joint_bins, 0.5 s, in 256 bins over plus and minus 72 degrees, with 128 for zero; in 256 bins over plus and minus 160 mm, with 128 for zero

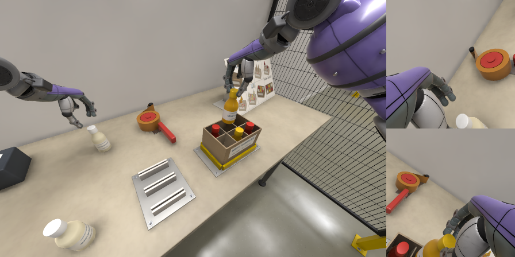R joints 110 51 -49 107 76 -91 26, 536 -186 248, 0 0 -100, 92 40 0, 18, tips 15 29 124, 24 63 125, 6 62 125, -10 43 56. L joints 141 66 -108 100 81 -58 32, 577 307 157, 0 0 -100, -99 11 0, 47, tips 15 -16 124, 24 -78 125, 6 -78 125, -10 -40 66. Torso joints 392. Base. Head -7 41. Camera 182 -11 420, 75 -10 -66, -13 -99 0

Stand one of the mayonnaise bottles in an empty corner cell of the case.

116 132 127 135 122 138 129 10 128 128 128 128 128 128 128 128 128 128 128 128 120 129 126 130 121 136 132 86 128 122 128 128 135 128 128 135 128 128 128 128 128 128 128 128 128 128
